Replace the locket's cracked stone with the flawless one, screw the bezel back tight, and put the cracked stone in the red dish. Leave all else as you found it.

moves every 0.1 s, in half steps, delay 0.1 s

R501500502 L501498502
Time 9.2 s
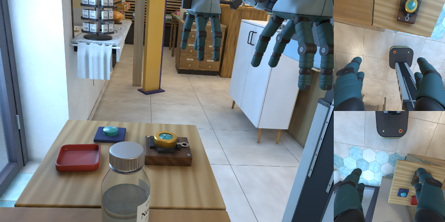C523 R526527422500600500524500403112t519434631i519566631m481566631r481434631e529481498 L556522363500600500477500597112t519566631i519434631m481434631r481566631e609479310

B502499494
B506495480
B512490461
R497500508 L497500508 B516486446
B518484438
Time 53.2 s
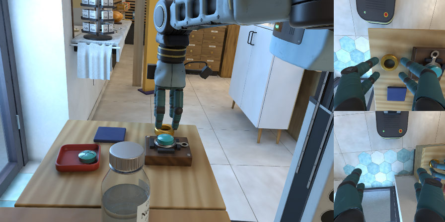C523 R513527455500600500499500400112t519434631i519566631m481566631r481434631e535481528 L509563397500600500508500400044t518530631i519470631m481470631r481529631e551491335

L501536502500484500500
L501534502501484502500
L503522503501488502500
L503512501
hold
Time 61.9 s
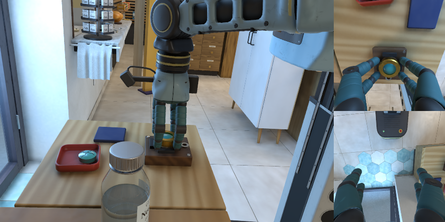C523 R513527455500600500499500400112t519434631i519566631m481566631r481434631e535481528 L509562373500600500482500598041t519529631i519472631m481472631r481528631e566492324

L501498502500344500500
L503498503500344500500
L503498503500344500500
L503498503500344500500e498500501
L501498502500344500500
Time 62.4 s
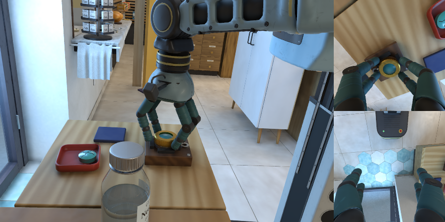C523 R513527455500600500499500400112t519434631i519566631m481566631r481434631e535482528 L509562373500600500406500534041t519529631i519472631m481472631r481528631e566492324

L501498502500344500500
L501498502500344500500e495496504
L503498501500344500500
L503498501500344500500
L503498501502344499500
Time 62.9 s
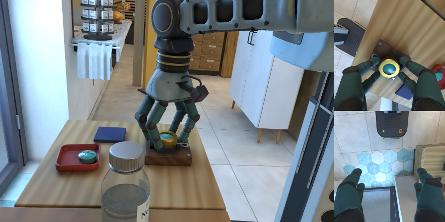C523 R513527455500600500499500400112t519434631i519566631m481566631r481434631e535482528 L509561373500600500423500436041t519529631i519472631m481472631r481528631e566492324

L503498501502344499500
L501498502502344499500e498500501
L501498502500344500500
L502498504500350500500
L503498503500390500500
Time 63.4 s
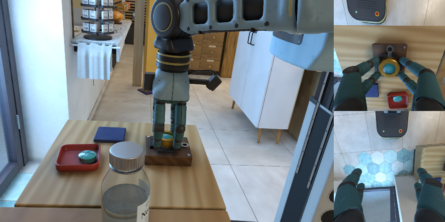C523 R513527455500600500499500400112t519434631i519566631m481566631r481434631e535481528 L509561373500600500516500401041t519529631i519472631m481472631r481528631e566492324

L503498503500434500500
hold
hold
hold
hold
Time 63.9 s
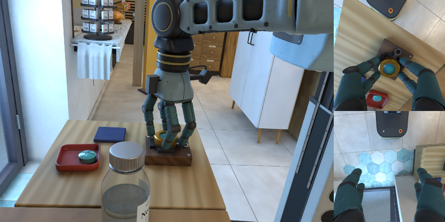C523 R513527455500600500499500400112t519434631i519566631m481566631r481434631e535481528 L509561373500600500552500415041t519529631i519472631m481472631r481528631e566492324

Lt499494500i500506500m500507500r500494500
Lt499488500i500512500m500513500r500488500
Lt500488500i500512500r500488500
Lt500497499i500505499m500506498r500495499
L501500502t500494497i500510496m500512495r500489496
Lt500493496i500512495m500514494r500488495
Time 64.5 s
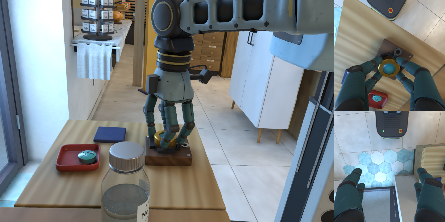C523 R513527455500600500499500400112t519434631i519566631m481566631r481434631e535481528 L509561373500600500552500415027t519522632i519478632m481477633r481522632e566492324

L501500502500508500500t500493497i500511496m500513495
L503498501500546500500
L503498501500592500500e497492503
L503498501500628500500
L503498501500648500500t499493498i500512496m500514496r500487496
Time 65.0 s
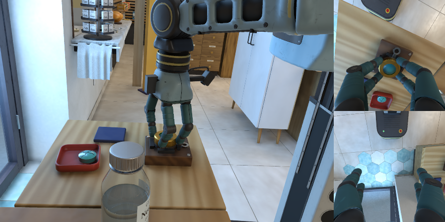C523 R513527455500600500499500400112t519434631i519566631m481566631r481434631e535481528 L509562373500600500536500407026t519521630i519479631m481478631r481522631e566493324

L503498501498654501500t499492498i500514495m500515495r500485495
L503498501498656501500t499490497i500515494m500517494r500483494
L501498502498656501500
L501498502500658500500i500515495e498498501
L501498502500658500500
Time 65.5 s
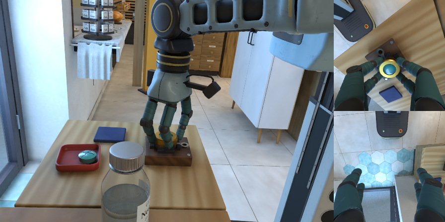C523 R513527455500600500499500400112t519434631i519566631m481566631r481434631e535481528 L509562373500600500441500419025t519521630i519480630m481479631r481522631e566492324

L501498502500658500500
L503498503499656503500
L503498503499656503500e499494503
L503498503499656503500
L503498503498658501500
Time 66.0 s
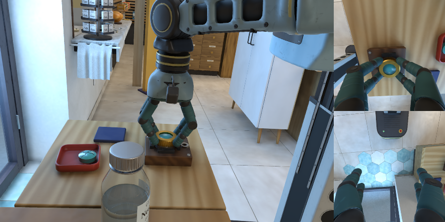C523 R513527455500600500499500400112t519434631i519566631m481566631r481434631e535481528 L509562373500600500401500511025t519521630i519479630m481479631r481522631e566492324

L503498503498658501500
L503498503500658500500
L503498503500656500500
L501498502500656500500e498498501
L501498502500656500500
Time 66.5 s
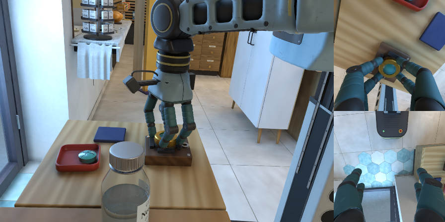C523 R513527455500600500499500400112t519434631i519566631m481566631r481434631e535481528 L509562373500600500460500591026t519521630i519479630m481479631r481522631e566492324

L501498502501658502500
L501498502501658502500
L501498502501658502500e499496503
L503498501498656501500
L503498501498656501500
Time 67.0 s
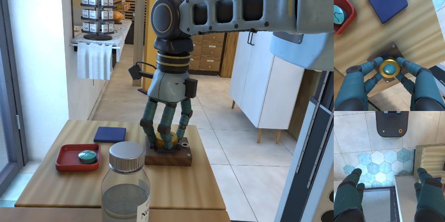C523 R513527455500600500499500400112t519434631i519566631m481566631r481434631e535481528 L509562373500600500559500581025t519521630i519479630m481479631r481522631e566492324

L503498501498656501500
L503498501500656500500
L503498501500658500500e498498501
L503498501500650500500
L501498502500610500500
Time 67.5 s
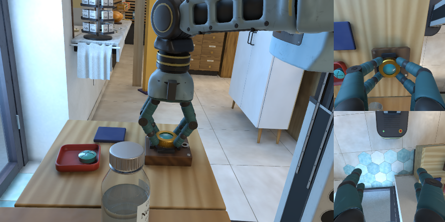C523 R513527455500600500499500400112t519434631i519566631m481566631r481434631e535482528 L509562373500600500600500490025t519521630i519479630m481479631r481522631e566492324

L501498502500566500500
hold
Lt500493498i500512496m500514495r500486495
Lt500495498i500509497m500512496r500488496
hold
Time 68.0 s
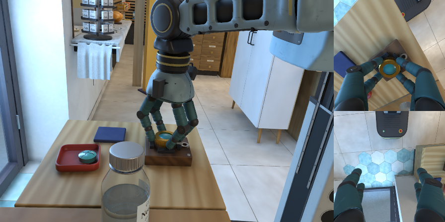C523 R513527455500600500499500400112t519434631i519566631m481566631r481434631e535482528 L509562373500600500583500444026t519521630i519479630m481479631r481522631e566492324

Lt500496499i500507498m500509497r500491497
Lt500498500i500503499m500503499r500497499
L503498501498498501500t500501500i500499500m500499500r500501500
Lt500503500i500497500m500497500r500503500
L503498501500490500500t500505500i500495500m500495500r500504500
L503498501500456500500r500504500
L503500501500414500500t500502500
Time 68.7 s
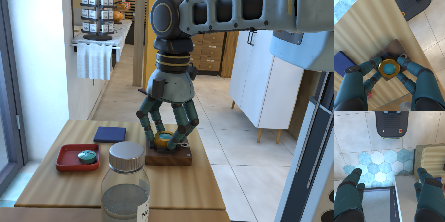C523 R513527455500600500499500400112t519434631i519566631m481566631r481434631e535482528 L509562373500600500584500445032t519525630i519476631m481475631r481525631e566492324

L503500501500378500500t500501500i500498500m500498500e498500501
L503500503500360500500t500501500i500498500r500501500
L502498504500354500500m500499500r500501500
L502498504500352500500
L501498502500352500500e497496503
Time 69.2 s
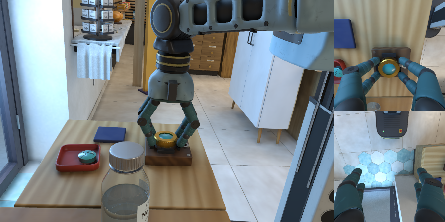C523 R513527455500600500499500400112t519434631i519566631m481566631r481434631e535481528 L509562373500600500599500514039t519527630i519472631m481472631r481528631e566492324

L503498501500352500500
L503498501501352502500
L503498501500352500500
L503498501500352500500
L503498501500352500500e496498502
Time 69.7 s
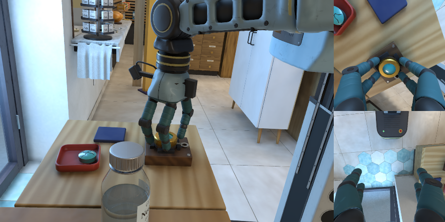C523 R513527455500600500499500400112t519434631i519566631m481566631r481434631e535482528 L509562373500600500543500590039t519528630i519472631m481472631r481528631e566492324

L501498502500352500500
L501498502500352500500
L503500503500354500500
L503498503500354500500
L503498501500352500500e497496503
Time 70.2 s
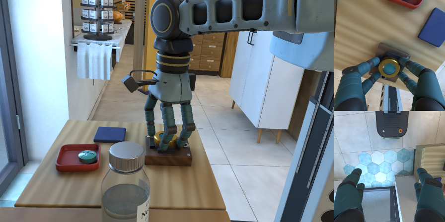C523 R513527455500600500499500400112t519434631i519566631m481566631r481434631e535481528 L509562373500600500448500585039t519528630i519472631m481472631r481528631e566492324

L501498502500352500500
L501498502500352500500
L501498502500352500500
L503498501500352500500
L503500501500352500500
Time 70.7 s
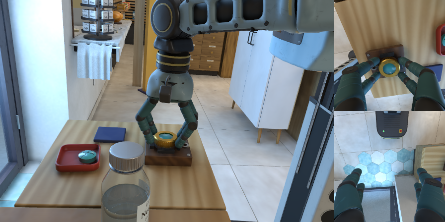C523 R513527455500600500499500400112t519434631i519566631m481566631r481434631e535482528 L509562373500600500400500504039t519528630i519472631m481472631r481528631e566492324

L503500503500352500500e498500501
L502498504502352499500
L502498504502352499500
L501498502502360499500
L503498501500396500500
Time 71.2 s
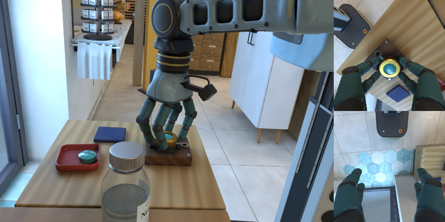C523 R513527455500600500499500400112t519434631i519566631m481566631r481434631e535481528 L509562373500600500441500419039t519528630i519472631m481472631r481528631e566492324

L503498501500438500500
L503498501
hold
hold
hold
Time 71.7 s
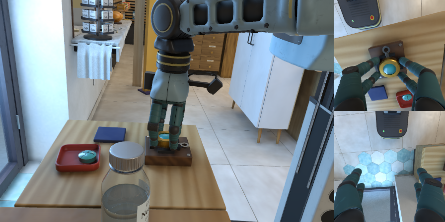C523 R513527455500600500499500400112t519434631i519566631m481566631r481434631e535481528 L509562373500600500484500401039t519528630i519472631m481472631r481528631e567493324

Lt500495500i500505500m500506500r500495500
Lt500489500i500511500m500512500r500489500
Lr500489500
Lt499500500i500501500m500502500r500498500
Lt499496498i500509497m500511496r500491497
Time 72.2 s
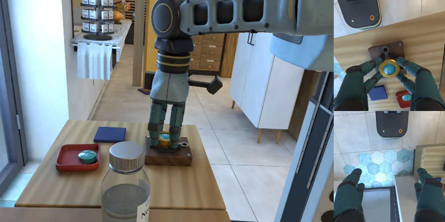C523 R513527455500600500499500400112t519434631i519566631m481566631r481434631e535481528 L509562373500600500484500401027t519521631i519478631m481477632r481522632e567493324

Lt499489495i500519492m500521491r500481492
L501500502500508500500t500485494i500523490m500525489r500476490
L501498502500546500500i500521491e495494504
L503498501498588501500i500520492m500523490
L503498501498624501500
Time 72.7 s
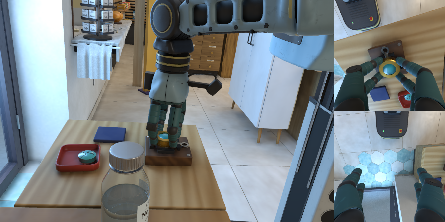C523 R513527455500600500499500400112t519434631i519566631m481566631r481434631e535481528 L509562373500600500473500404024t519520629i519480630m481479631r481521631e566493324

L503498501498642501500t499488496
L503498501498648501500
L503498501500650500500e495494504
L503498501500650500500
L501498502498650501500
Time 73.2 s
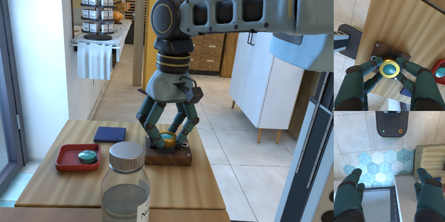C523 R513527455500600500499500400112t519434631i519566631m481566631r481434631e535482528 L509562373500600500407500464024t519520629i519480630m481479631r481521631e566492324

L502498504498650501500
L503498503499652503500
L503498503500652500500
L503498503500652500500e500498500
L503498503500652500500
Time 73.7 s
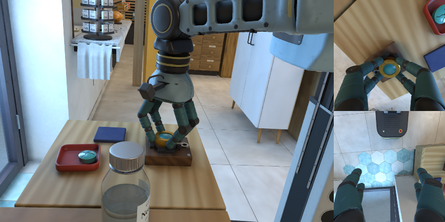C523 R513527455500600500499500400112t519434631i519566631m481566631r481434631e535482528 L509562373500600500420500560024t519520629i519480630m481479630r481521631e566492324

L502498504501650502500
L502498504501650502500
L501498502499650503500e497496503
L503498501499652503500
L503498503498646501500
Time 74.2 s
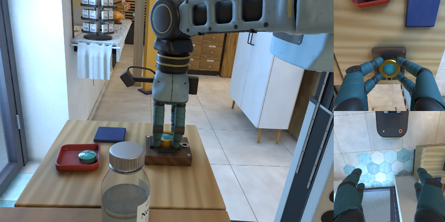C523 R513527455500600500499500400112t519434631i519566631m481566631r481434631e535481528 L509562373500600500507500600024t519520629i519480630m481479630r481521631e566492324

L503498503500624500500
L503498501500596500500
L503498501500574500500
L503498501500562500500
L502498504500556500500
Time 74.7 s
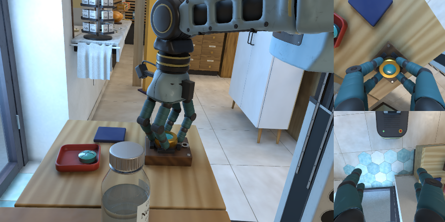C523 R513527455500600500499500400112t519434631i519566631m481566631r481434631e535482528 L509562373500600500572500569024t519520629i519480630m481479630r481521631e566492324

L501498502500556500500t499493498i500512496m500515494r500484494
L503498501500556500500t499491498i500515495m500518493r500482493
L503498501500556500500t499490497i500518494m500520492r500479492e498496501
L501498502500556500500t499487496i500521492m500523491r500476490
L501498502500554500500
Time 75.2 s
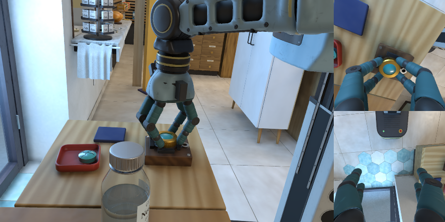C523 R513527455500600500499500400112t519434631i519566631m481566631r481434631e535482528 L509562373500600500592500538025t519521630i519479630m481480630r481522631e566492324

L503498501500546500500m500522491
L503498501498536501500
L503498503498528501500
L503498503500524500500
L502498504500522500500
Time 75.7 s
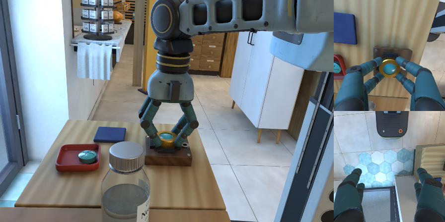C523 R513527455500600500499500400112t519434631i519566631m481566631r481434631e535482528 L509562373500600500599500513024t520520630i519479630m481481630r481521630e566492324

L503498501500496500500
hold
hold
hold
hold
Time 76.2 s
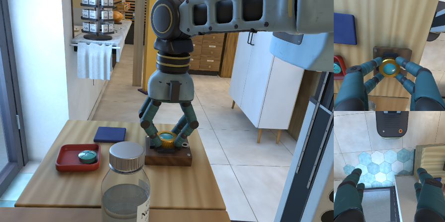C523 R513527455500600500499500400112t519434631i519566631m481566631r481434631e535481528 L509562373500600500599500514024t520520630i519479630m481481630r481520630e566492324

Lt499492497i500515494m500514494r500484494
Lt500498500i500505499m500504499r500495499
Lt500501500i500499500m500499500r500501500
Lt500503500i500497500m500497500r500503500
Lt499505500i500495500m500494500r500505500
Lt499512500i500489500m500487500r500511500
Lt499513500i500488500m500486500r500513500
Lt499508501i500493501m500491501r500508501
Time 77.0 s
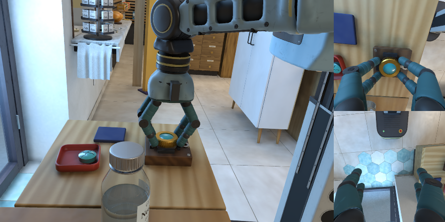C523 R513527455500600500499500400112t519434631i519566631m481566631r481434631e535481528 L509562373500600500599500514041t520529630i519472630m481472630r481528631e566492324

Lt499502501m500497501
hold
L502494504m500501500r500499500
L502478504
L502454504
L503422501
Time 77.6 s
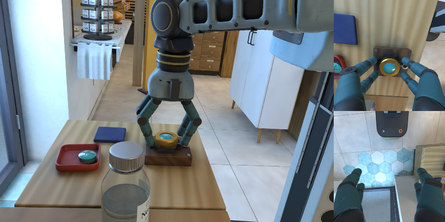C523 R513527455500600500499500400112t519434631i519566631m481566631r481434631e535481528 L509561373500600500599500514050t519533631i519467631m481467631r481533631e566492324

L503398501
L503390501
L503398503
L503420503
L502442504
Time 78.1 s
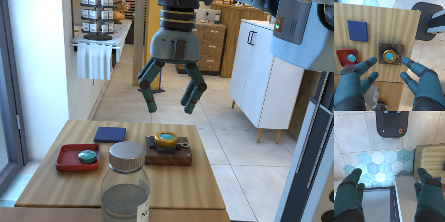C523 R513527455500600500499500400112t519434631i519566631m481566631r481434631e535481528 L509542373500600500599500514050t519533631i519467631m481467631r481533631e568488324

hold
hold
hold
L503496501
hold
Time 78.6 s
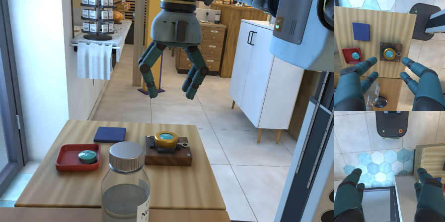C523 R513527455500600500499500400112t519434631i519566631m481566631r481434631e535481528 L509537373500600500599500514050t519533631i519467631m481467631r481533631e568487324

hold
hold
hold
hold
hold
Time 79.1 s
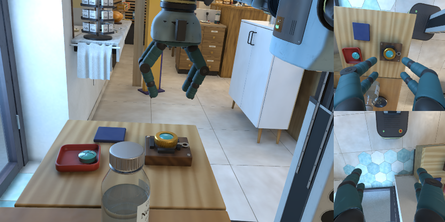C523 R513527455500600500499500400112t519434631i519566631m481566631r481434631e535481528 L509537373500600500599500514050t519533631i519467631m481467631r481533631e568487324

hold
hold
hold
hold
hold
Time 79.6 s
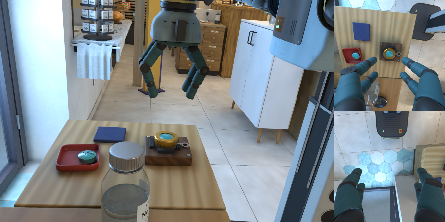C523 R513527455500600500499500400112t519434631i519566631m481566631r481434631e535481528 L509537373500600500599500514050t519533631i519467631m481467631r481533631e568487324

done
